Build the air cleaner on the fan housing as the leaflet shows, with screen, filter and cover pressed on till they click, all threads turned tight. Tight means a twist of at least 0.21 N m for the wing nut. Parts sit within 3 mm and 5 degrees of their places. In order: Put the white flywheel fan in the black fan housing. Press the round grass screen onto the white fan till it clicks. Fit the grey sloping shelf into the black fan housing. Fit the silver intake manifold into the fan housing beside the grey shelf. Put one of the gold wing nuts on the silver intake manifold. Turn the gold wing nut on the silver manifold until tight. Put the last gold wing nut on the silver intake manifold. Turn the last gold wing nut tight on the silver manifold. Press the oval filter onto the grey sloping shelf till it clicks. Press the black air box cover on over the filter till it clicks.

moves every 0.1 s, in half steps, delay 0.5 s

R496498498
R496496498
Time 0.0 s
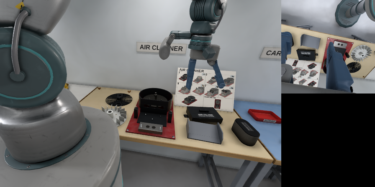C527 R548552363500600500403500526090e484425329

hold
Re496510498
Re490516495
Re488520493
Re488522493
Re486526493
Re485530491
R498496500e483532491
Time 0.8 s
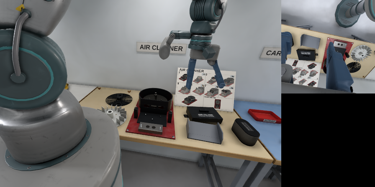C527 R548552363500600500403500526090e483427328

Re483534491
Re483536491
Re483536491
Re485536491
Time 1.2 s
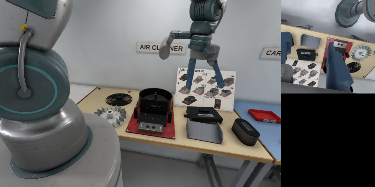C527 R548552363500600500403500526090e480432326

Re486536491
Re486536493
Re486536493
Re488538493
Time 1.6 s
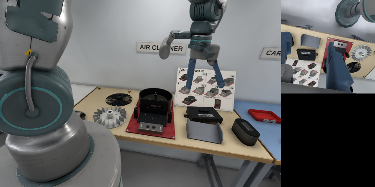C527 R548552363500600500403500526090e477437325

Re490536493
R498498498e492532496
Re494524498
Re496520498
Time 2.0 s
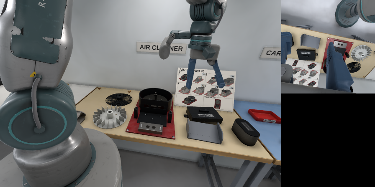C527 R548551363500600500403500526090e472446322

hold
R498500498e500510500
hold
R496500498
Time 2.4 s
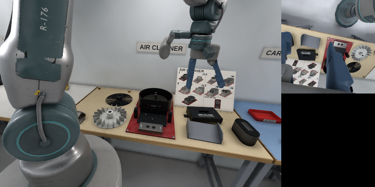C527 R548551363500600500403500526090e470452321

hold
hold
hold
B501499503
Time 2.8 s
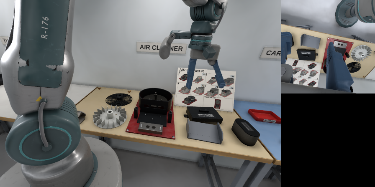C527 R548552363500600500403500526090e469455321

B504497513
B508493527
B512489541
B515486553
B518485563
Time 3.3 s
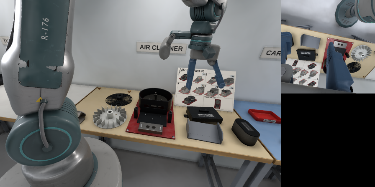C527 R548552363500600500403500526090e469455321

B521483571
B523482575
B523481577
B522482575
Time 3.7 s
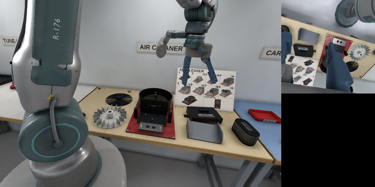C527 R546552378500600500401500515090e472455327

B521483571
B519484563
B516486553
B512490541
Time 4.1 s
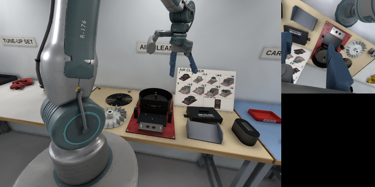C527 R536552405500600500400500494090e475455339

B508494528
B503497513
hold
hold
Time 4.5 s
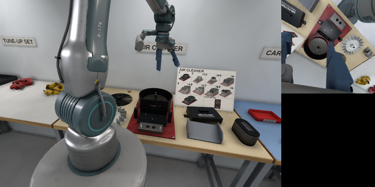C527 R523552427500600500403500475090e476455351

hold
hold
hold
hold
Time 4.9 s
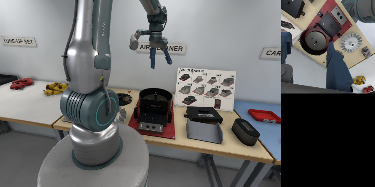C527 R519552432501600500405500470090e475455353

hold
R498502496
R498514498e502516502
R498528498e502532502
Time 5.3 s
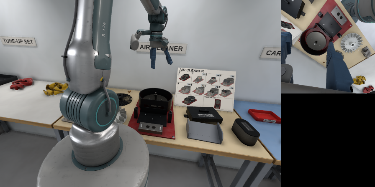C527 R519552432500600500405500470090e476455353

R498540498e502544502
R498546498e502544504
R498546496e502544504
R500544496e502544504
R500542496e502544502
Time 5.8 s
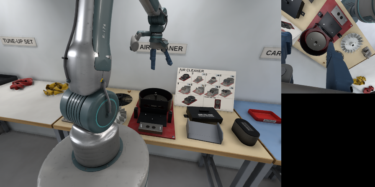C527 R519555432500600500405500470090e476458354

R498540498e502544502
R498540498e500544502
R498540498e500544502
R498538498e500544502
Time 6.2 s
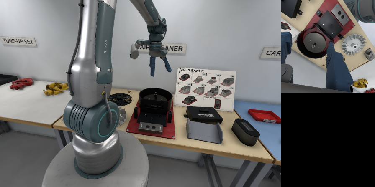C527 R519564432500600500405500470090e476465354

R498540498e500544502
R498540496e500544502
R498540496e502544502
R500538498e500544502
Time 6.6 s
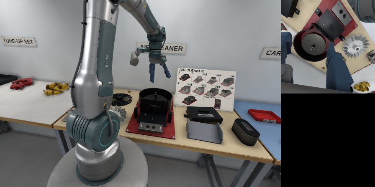C527 R519575432500600500405500470090e476477354

R500536498e500544500
R498528498e498542498
R498514496e498526498
hold
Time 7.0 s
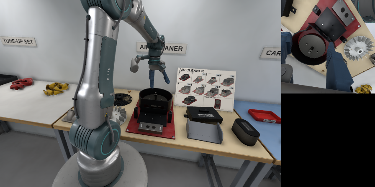C527 R519584432500600500405500470090e476486354

hold
hold
R498500498
hold
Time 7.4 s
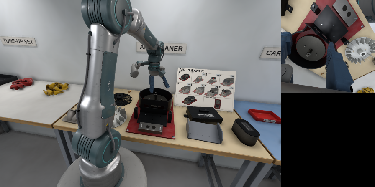C527 R519590432500600500405500470090e476494353

R490498495500496500470
R474498492500490500500
R447496487500480500500
R417496483500468500500
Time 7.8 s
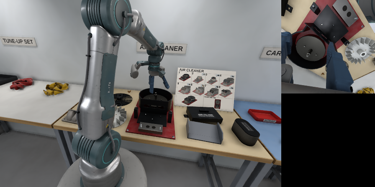C527 R519590432500600500405500470090e476494353

R399498478500458500500
R391498475500454500500
R391498475500454502500
R389498475500454502500
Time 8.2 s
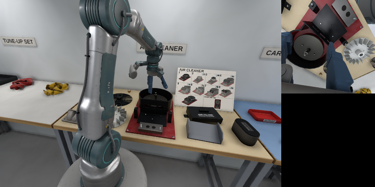C527 R514590431500600500407500463072e473493351

R389498475500454502500
R389498475500454502500
R391502475500456504500
R391510475500456504500
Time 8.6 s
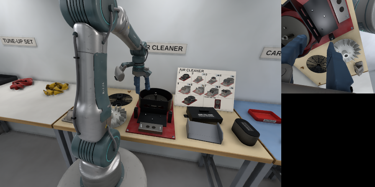C527 R492590427501600500423501436060e466491342

R403524478500460502500
R425540484500468502500
R449556489500480502500
R468566492500488502500
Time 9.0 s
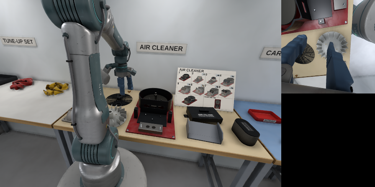C527 R469590422501600500448501414060e463490334

R484570495500494502500
R494570498
R500564498
R500552496500500502500
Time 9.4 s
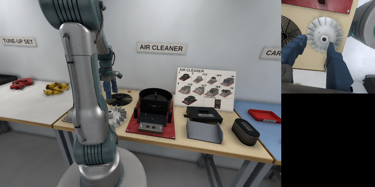C527 R453597419501600500469501405060e463490334

R500532496
R500512498
hold
hold
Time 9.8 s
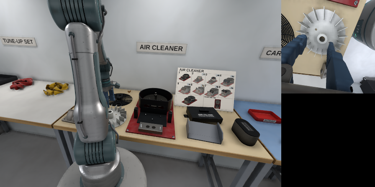C527 R450612419501600500473500404060e461491342

hold
hold
hold
R500496496
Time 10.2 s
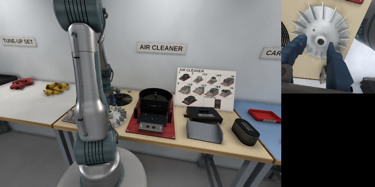C527 R450618419500600500473500404060e461492347

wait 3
R500514502
R500530504
R500540502
R502544498
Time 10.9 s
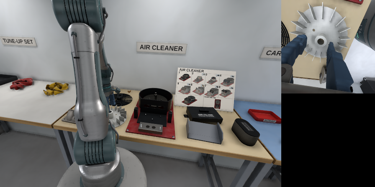C527 R450618418500600500473500404060e461492347

R502546496
R500542498
R500528502
R502512504
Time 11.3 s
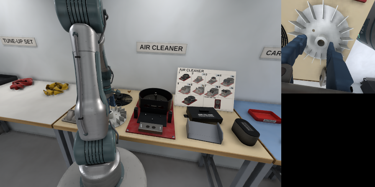C527 R450623419500600500473500404060e460492352

hold
hold
R500498498500500498460
R500498498500500498460
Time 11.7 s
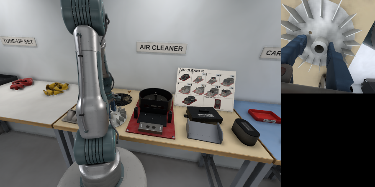C527 R450632419500600500473500404060e459494360

R498498498500500500460
R500498498500500500460
R500498498500500500490
R500498498500500500490
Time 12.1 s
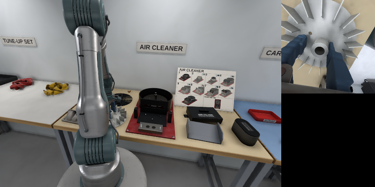C527 R450632420500600500473500404060e459495360

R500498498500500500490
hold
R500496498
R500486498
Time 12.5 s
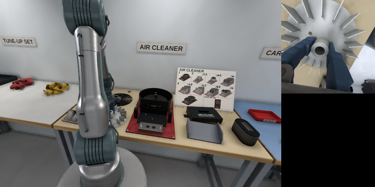C527 R450632420500600500472500404039e459495360

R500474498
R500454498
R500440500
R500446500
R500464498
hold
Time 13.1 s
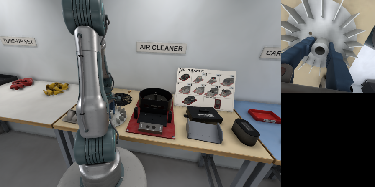C527 R450630420500600500473500404039e459494358

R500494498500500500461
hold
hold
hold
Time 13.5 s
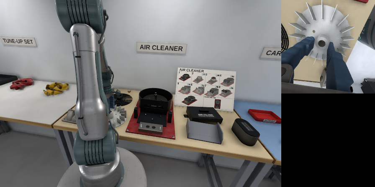C527 R450621420500600500472500404041e460492351

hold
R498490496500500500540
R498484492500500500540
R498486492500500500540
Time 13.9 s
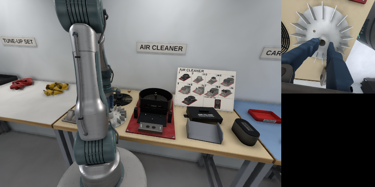C527 R450620420500600500472500404006e460492350

R500494496500500500540
R500498500500500500525
hold
hold
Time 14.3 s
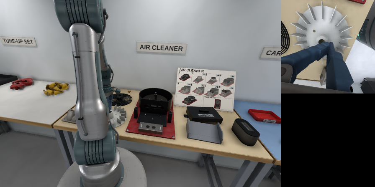C527 R450619420500600500472500404001e460492349

R500512498
R500528498
R502542498
R502544498
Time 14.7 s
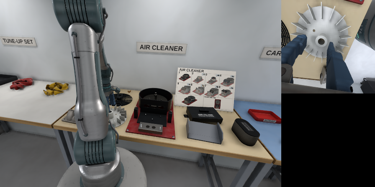C527 R450618419500600500472500404060e461492348

R500546496
R500542498
R500528502
R502512504
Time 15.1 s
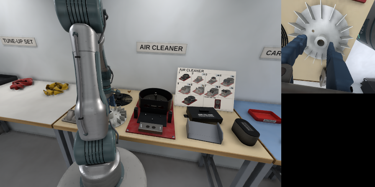C527 R450623419501600500472500404060e460493352

hold
hold
R500498498502500500460
R500498498502500500460
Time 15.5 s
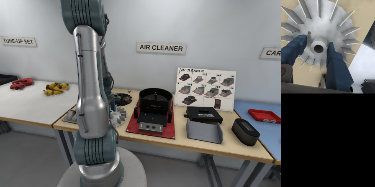C527 R450632419501600500472500404060e459494360

R500498498500500500460
hold
R500498500500500500460
hold
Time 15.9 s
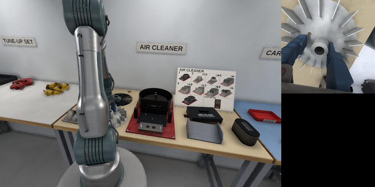C527 R450633420500600500472500404060e459495360

hold
hold
R500496498
R500486498
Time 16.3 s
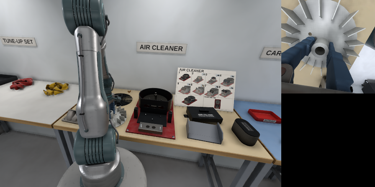C527 R450633420500600500472501404039e459495360

R500474498
R500454498
R500440498
R500446498
R500462498
R500482500
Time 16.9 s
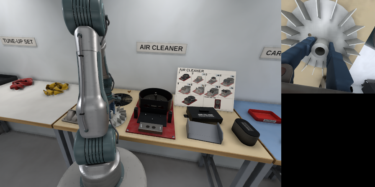C527 R450631420500600500473500404038e459494358

R500492500
hold
R500496498
R500492498
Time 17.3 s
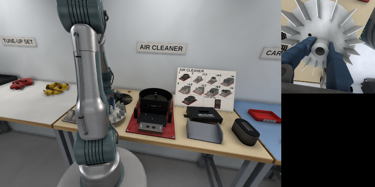C527 R450622420500600500472501404038e460492351

R500480498
R500462498500502500500
R504432500500506500500
R512410507500510500500
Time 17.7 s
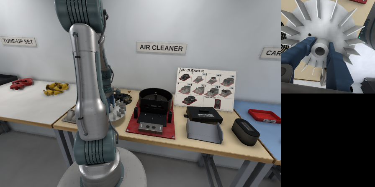C527 R450620420500600500472500404038e460492350

R533406518502518500500
R554420531500526500500
R575448547500532500500
R587474553500534498500
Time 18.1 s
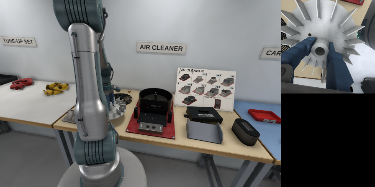C527 R450615420500600500471500404038e461492347

R593492556500536498500
R595496556500536498500
R595498556502536498500
R595498556502536496500
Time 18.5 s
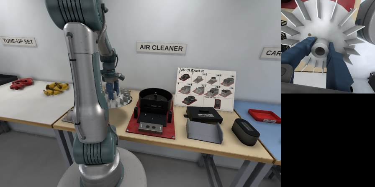C527 R461596426499600500454500411038e463491341

R595500556500538496500
R595500556500538498500
R593500556502536498500
R593498556502536498500
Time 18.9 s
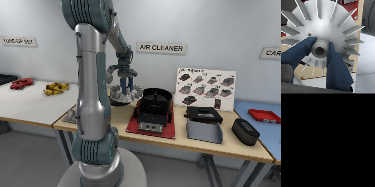C527 R478595437499600499435499424038e465492350

R593498556502536496500
R591500555500536498500
R581510549500532498500
R566524540502526498500
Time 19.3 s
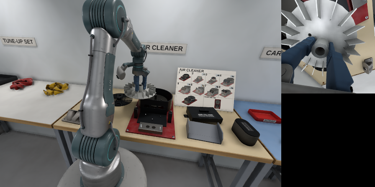C527 R501596450500600499415499447038e474497366

R539532522502516496500
R514532507
R498520498
hold
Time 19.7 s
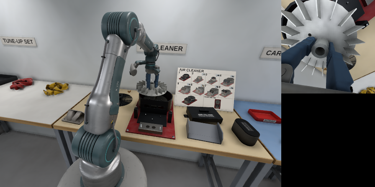C527 R520597461500600499404499471038e484505379

hold
hold
hold
R498500500500500502500
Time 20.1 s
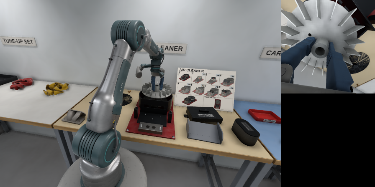C527 R525603465501600499403501478038e487508383

R498502500
R498506500
R498506498
R498508496
R498508496
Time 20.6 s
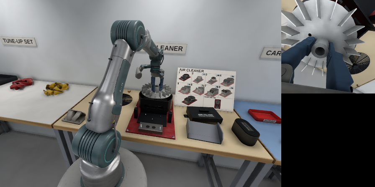C527 R525604465501600499403500477038e487508383

R498508498
R498508498
R498508498
R498506496
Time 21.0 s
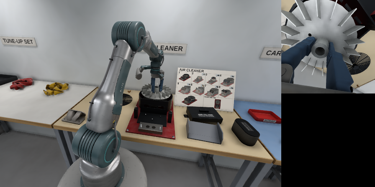C527 R525606465500600499403500477038e488509384

R500508498
R500510498
R500508498
R500506498
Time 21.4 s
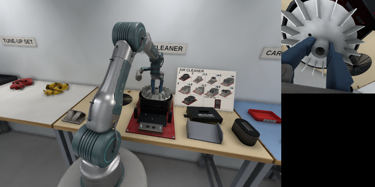C527 R525608465500600499403500477038e488509385

R500506498
R500506498
R500508498
R500508498
